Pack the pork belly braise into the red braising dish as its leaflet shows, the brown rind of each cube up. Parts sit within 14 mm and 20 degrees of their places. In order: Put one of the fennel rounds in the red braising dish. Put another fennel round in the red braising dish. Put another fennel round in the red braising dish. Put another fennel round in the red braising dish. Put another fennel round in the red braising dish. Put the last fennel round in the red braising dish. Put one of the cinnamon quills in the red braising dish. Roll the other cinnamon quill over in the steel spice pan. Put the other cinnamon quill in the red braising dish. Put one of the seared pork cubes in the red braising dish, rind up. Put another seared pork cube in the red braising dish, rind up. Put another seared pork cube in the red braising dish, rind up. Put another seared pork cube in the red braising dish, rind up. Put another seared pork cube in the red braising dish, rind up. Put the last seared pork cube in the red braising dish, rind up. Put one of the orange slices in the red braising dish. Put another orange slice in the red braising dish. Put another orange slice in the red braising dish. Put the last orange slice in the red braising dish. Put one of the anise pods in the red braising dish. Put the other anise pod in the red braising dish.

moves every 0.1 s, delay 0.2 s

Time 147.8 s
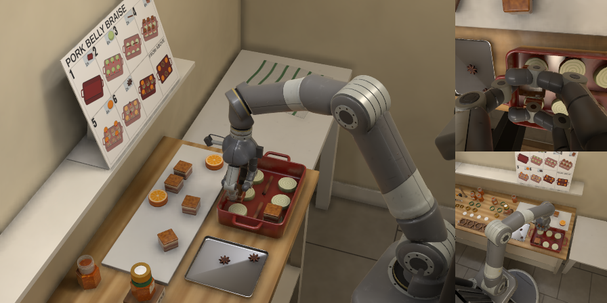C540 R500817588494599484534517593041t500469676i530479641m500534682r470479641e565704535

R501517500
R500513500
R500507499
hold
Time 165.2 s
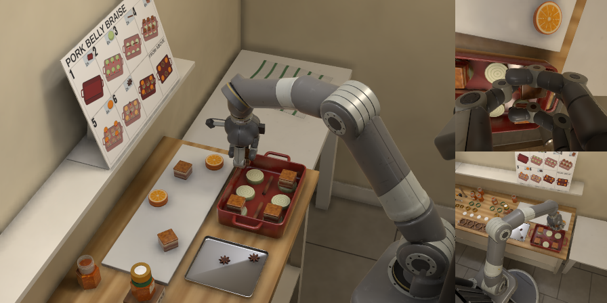C540 R507813621504597524523476594040t500470676i530479641m500533682r470479641e560707534

hold
R500500500500500500500
hold
R500501500
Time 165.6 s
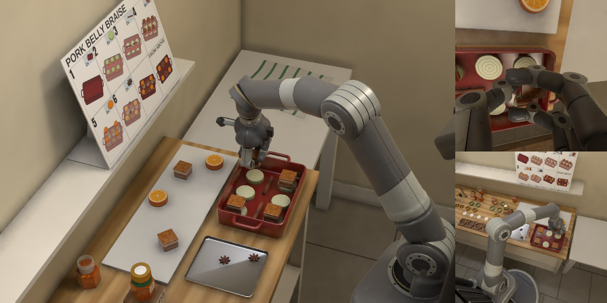C540 R513815622508597523533476591040t500470676i530479641m500533682r470479641e560707534

R499509499
R499518499499500499500
R500522500
R500521500
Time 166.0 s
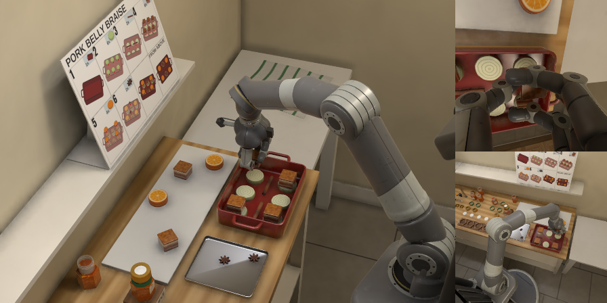C540 R512816622508597523533476591040t500470676i530479641m500533682r470479641e560707534

R501517499
R500512500
R500506500
R500502500
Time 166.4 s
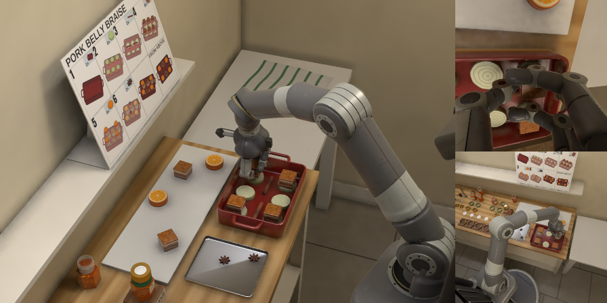C540 R512825622509597522533476591040t500470676i530479641m500533682r470479641e556710536

hold
hold
Rt500490500m500504500
Rm500506500
Rm500507500
